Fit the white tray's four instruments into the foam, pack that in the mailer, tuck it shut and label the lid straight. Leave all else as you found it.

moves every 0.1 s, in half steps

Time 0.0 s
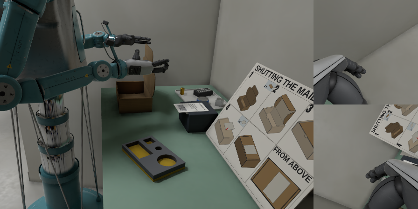C524 R498557489533487594593523471096t515488623i521606624m504606625e401564410 L481558577570488429428484432096t515512623i521394624m504394625e363565570

hold
R501502499
R503506494496500499500
R505516488489502500500
R509526481482504499500e500496492
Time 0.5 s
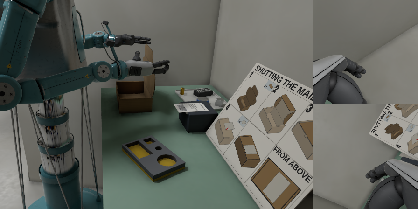C524 R498558488533489594593522470096t515488623i521606624m504606625e402564409 L481558577570488429428484432096t515512623i521394624m504394625e363565570

R513536471476504499500e500494489
R516546460467502500500e501492482
R517554453460502501500e502490477
R518560443456502500500e502488474
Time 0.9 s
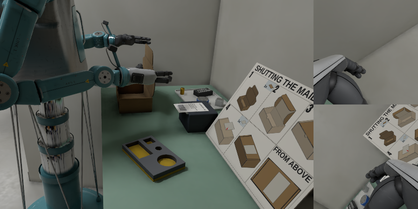C524 R502569480535512593592514464096t515488623i521606624m504606625e402562405 L481558577570488429428484432096t515512623i521394624m504394625e363565570

R516564433450500500500e502486472
R514566426445496500500e505484469
R513564419443492502500e506482467
R510562411441488502500e506480467
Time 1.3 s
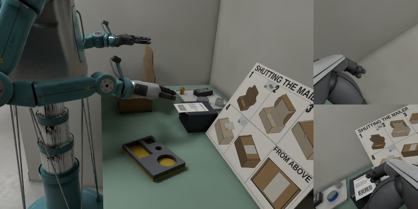C524 R505584464532546583593500464096t515488623i521606624m504606625e403559398 L481558577570488429428484432096t515512623i521394624m504394625e363565570

R504558405441484502500e504478466
R501550402442480503500e507476466
R499542401442476503500e509476464
R497532404445472503500e510474466
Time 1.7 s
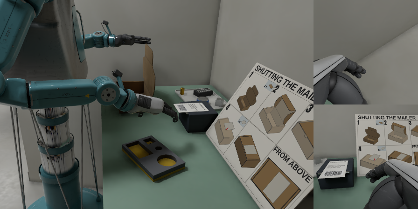C524 R505596443521577560597490480096t515488623i521606624m504606625e404554390 L481558577570488429428484432096t515512623i521394624m504394625e363565570

R494522407448468503500e512474467
R493512411453464503500e510474469
R494504418458462501500e512474470
R496494425463462498500e512474473
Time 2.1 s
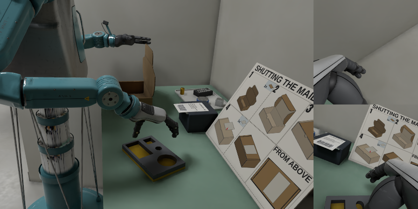C524 R503600425509592537599489505096t515488623i521606624m504606625e407548383 L481558577570488429428484432096t515512623i521394624m504394625e363565570

R495488432467462497500e510474474
R496482439472464498500e511476477
R498480449476466497500e513478480
R500478459480468495500e511478483
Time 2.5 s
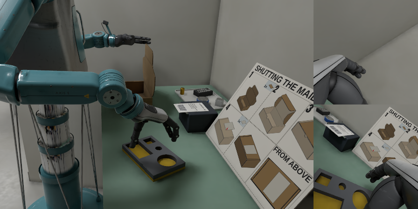C524 R502597409503599515593491536096t515488623i521606624m504606625e409543378 L481558577570488429428484432096t515512623i521394624m504394625e363565570

R500478467483470495500e509482484
R500480473487474496500e509484487
R501484479490480496500e507488490
R502488486493486496500
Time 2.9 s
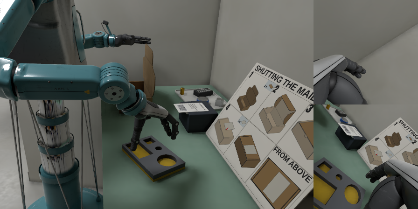C524 R502593403504600507585493553096t515488623i521606624m504606625e411539376 L481558577570488429428484432096t515512623i521394624m504394625e363565570

R501492493496492499500
R501496496
hold
R500500500
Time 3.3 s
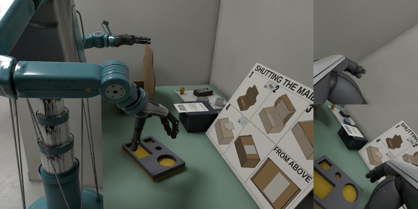C524 R502591401505600504582493557096t515488623i521606624m504606625e411538375 L481558577570488429428484432096t515512623i521394624m504394625e363565570

hold
hold
R499518501t500503501i500497501m500496500
R500536503t500507501i500493501m500492500
R500546503t500510501i500490501m500494500
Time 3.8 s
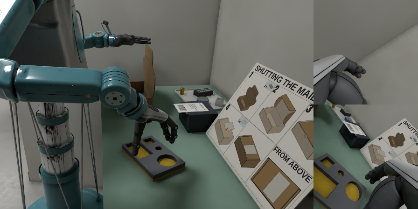C524 R502596402505600504582493557092t515493624i521600626m504601625e411540376 L481558577570488429428484432096t515512623i521394624m504394625e363565570

R501544501t500505501i500497501m500498500
R500546500t500501500i500499500m500498500
R501544501500500497500t500505500i500495500m500493500
R500540503t500510500i500491499m500488500
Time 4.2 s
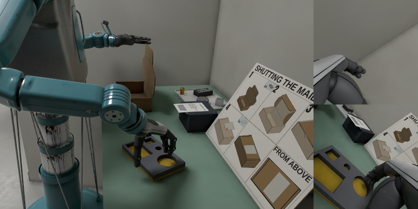C524 R502605402506600504582493557084t515498625i521596626m504597625e412543378 L481558577570488429428484432096t515512623i521394624m504394625e363565570

R500536503t500511500i500491499m500488500
R500532500t500501500i500501500m500499500
R500530500t500507500i500496500m500498500
R500518500t500502500m500498500
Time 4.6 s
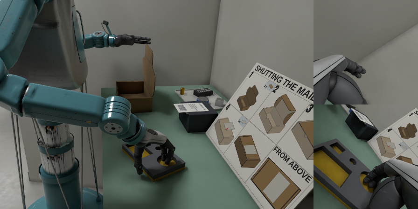C524 R502613402506600504582492557066t515508625i521588626m504588625e413546380 L481558577570488429428484432096t515512623i521394624m504394625e363565570

R500506500t500503500i500497500m500497500
Rt500499500i500499500
R500500500t500502500i500498500m500499500
Rt500507500i500494500m500497500
Rt500503500i500496500m500495500
Rt500506500i500493500m500490500
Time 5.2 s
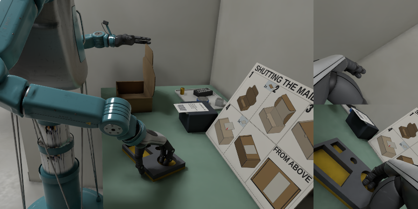C524 R503613402506600504582492557055t515513625i521582626m504584625e413546381 L481558577570488429428484432096t515512623i521394624m504394625e363565570

Rt500510500i500489500m500488500
Ri500490500m500490500
Rt500503500i500494500
Rt500503499i500498499m500499499
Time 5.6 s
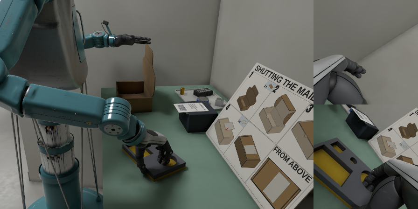C524 R503613402506600504582492557041t515517625i521573626m504573626e413546381 L481558577570488429428484432096t515512623i521394624m504394625e363565570

Rt500510498i500495499m500498499
Rt501517496i500492498m500496498
Ri500491498
Rt501516497i500488498m500493499
Rm500493499
hold
Ri499489498
hold
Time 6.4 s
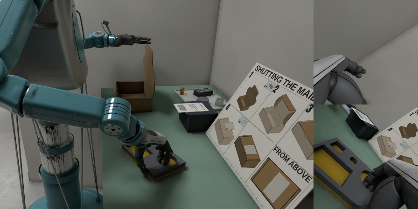C524 R503613402506600504582492557039t515519624i521572626m504573625e413546381 L481558577570488429428484432096t515512623i521394624m504394625e363565570

R500488503 L497502497501502499500
R499466504 L494502492503504497500
R495458523500508500500 L490504485504504493500
R491468554499522501500 L485506478507506490500
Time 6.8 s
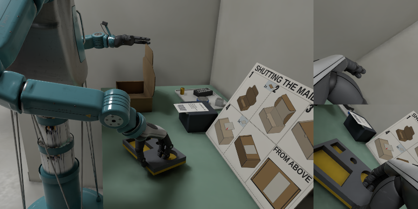C524 R502607404507600504583492556039t515519624i521572626m504573625e412545379 L480558576568488428427487433096t515512623i521394624m504394625e363566567

R487482581500534500500e464548554 L482508475508508488500
R485488595501540499500e459572588 L481508474508510486500e495500479
R484494597501540499500e463578607 L481508471508510486500e491498489
R486498591500538500500 L479508470507510484500e491498489
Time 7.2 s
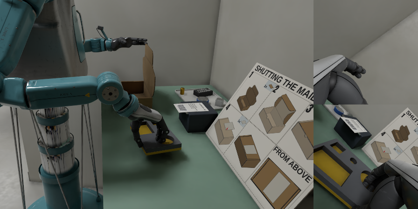C524 R499605420507600502593493535039t515519624i521572626m504573625e403557396 L476559571563486424423497437096t515512623i521394624m504394625e362566562

R493510570500530500500 L481508471505508486500e494498489
R497528538499516499500 L482508472505508486500e494498495
R498540514499506499500 L484506477505508488500e496498499
R497536503 L488506481504506490500e497498497
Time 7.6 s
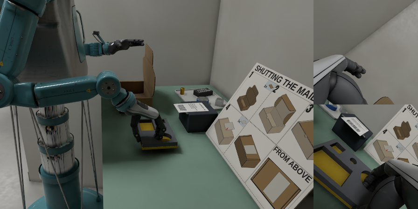C524 R498610433508600501598492517039t515519624i521572626m504573625e400565411 L472561564556483419419509442096t515512623i521394624m504394625e360566560

R499524501 L492504488501504493500e500500497
R500512500
hold
hold
Rt501513498i500492499m500495499
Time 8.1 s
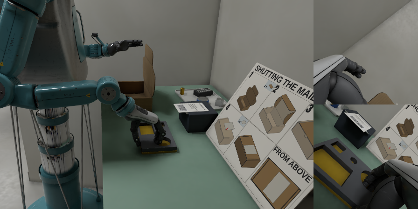C524 R498613433508600501598492517039t515519625i521572626m504573626e400565411 L471561562554482418418511444096t515512623i521394624m504394625e360566560

Rt500504500i500497500m500498500 L500500500
Rt500499500i500501500m500501500
Rt500499500i500501500
Rt500499500i500502500m500502500
Rt500498500i500502500m500503500
Rt500495500i500506500m500506500
Rt500494500i500507500m500507500
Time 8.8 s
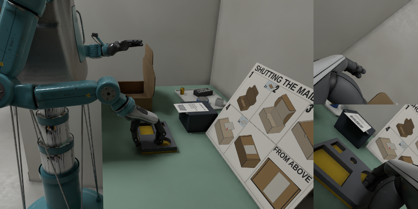C524 R498613433508600501598492518045t515516625i521575626m504576626e400565411 L471561562554482418418511444096t515512623i521394624m504394625e360566560

Rt500497500
hold
R500496500
R500476500
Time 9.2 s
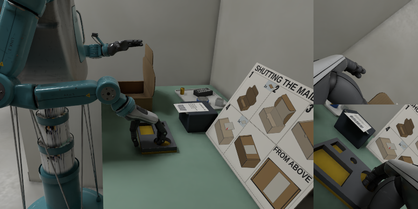C524 R498612433508600501598492518055t515512625i521582626m504582626e400565411 L471561562554482418418511444096t515512623i521394624m504394625e360566560

R501452499500498500500
R511436494500492494500
R527428489497482489500
R545424481494472480500
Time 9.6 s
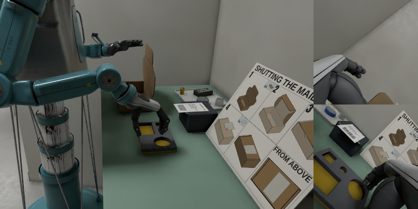C524 R500600432512599500596488524055t515512625i521582626m504582626e403563405 L471561562554482418418511444096t515512623i521394624m504394625e360566560

R560422477492462476500
R566422474488460475500
R564426475486462474500
R556434478488466478500
